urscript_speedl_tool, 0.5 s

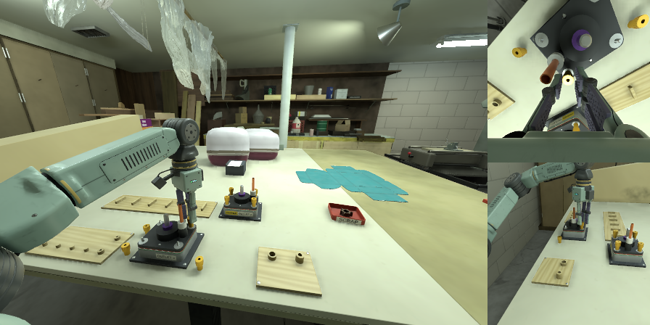R -162 287 425, 0 100 0, -71 0 70, 22. Base. Camera 377, 0 28 96, 100 0 0

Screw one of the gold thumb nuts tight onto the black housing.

speedl(in_tool([0.002, -0.001, -0.001, 0.00, 0.01, 1.25]), a=5)
rq_move(226)
set_base([0.000, 0.000, 0.000])
